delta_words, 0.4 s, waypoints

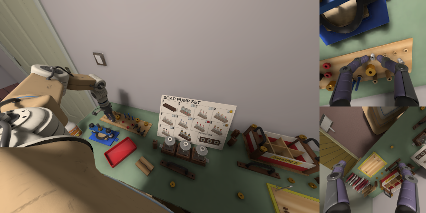R 408 266 -70, 0 100 0, -38 0 92, 126, tips 0 -74 146, 0 74 147. L -351 589 509, 0 100 0, -82 0 57, 18, tips 0 18 146, 0 -17 147. Base. Head 38 42. Camera 622, 0 67 74, 100 0 0

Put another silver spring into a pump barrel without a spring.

R right 0t500500500i500500500 L down 2 tipaway 0 close 2t500498500i500503500 B500500500
